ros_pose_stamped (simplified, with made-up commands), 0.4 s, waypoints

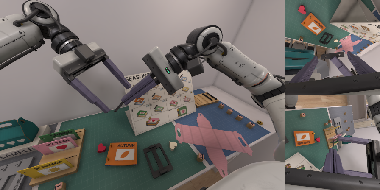R 397 -101 1068, 25 74 -63, 44 49 75, 2. L 417 -77 1076, -44 -49 -75, 60 -79 16, 106. Base. Head -26 36. Camera 149 -38 1264, 73 -35 -58, -43 -90 0
right_pose: {position: {x: 0.3969, y: -0.1011, z: 1.0677}, orientation: {x: 0.262, y: 0.864, z: 0.430, w: 0.014}}
right_gripper: {position: 0.0017}
left_pose: {position: {x: 0.4167, y: -0.0771, z: 1.0761}, orientation: {x: 0.895, y: 0.273, z: -0.303, w: 0.180}}
left_gripper: {position: 0.1056}
base: {forward: 0.0000, left: 0.0000, turn_left: 0.000}
head: {pan: -0.449, tilt: 0.620}

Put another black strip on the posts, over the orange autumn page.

right_pose: {position: {x: 0.3969, y: -0.1013, z: 1.0677}, orientation: {x: 0.262, y: 0.863, z: 0.431, w: 0.014}}
right_gripper: {position: 0.0000}
left_pose: {position: {x: 0.4084, y: -0.0851, z: 1.0643}, orientation: {x: 0.896, y: 0.272, z: -0.300, w: 0.183}}
left_gripper: {position: 0.0835}
base: {forward: -0.0001, left: 0.0000, turn_left: 0.000}
